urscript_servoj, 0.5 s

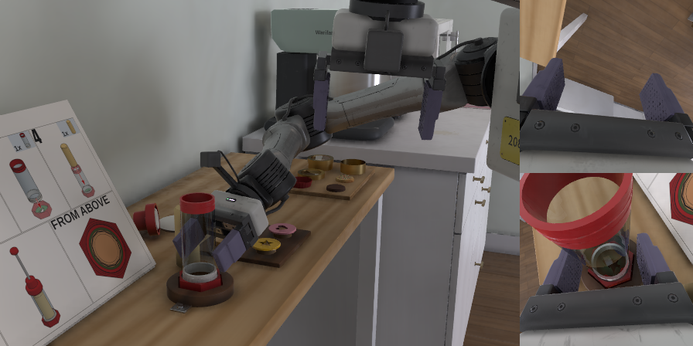R joints 66 40 -83 108 -158 36 55, 598 -66 942, 71 56 -43, 62 -78 0, 68. L joints 113 49 -87 109 112 -98 131, 461 216 1187, 4 -9 -100, -93 37 -7, 94. Torso joints 308. Base. Camera 723 804 1312, -23 -93 -28, -97 24 -1
servoj([1.1436, 0.6957, -1.4435, 1.8780, -2.7583, 0.6237, 0.9604]) # right
rq_move(70) # right
servoj([1.9683, 0.8596, -1.5211, 1.9082, 1.9489, -1.7102, 2.2881]) # left
rq_move(0) # left
set_torso([0.308])
set_base([0.000, 0.000, 0.0000])

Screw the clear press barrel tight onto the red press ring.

servoj([1.5060, 0.6423, -1.6348, 1.8186, -2.1497, 0.7482, 0.6835]) # right
servoj([1.9685, 0.8603, -1.5211, 1.9095, 1.9495, -1.7103, 2.2889]) # left
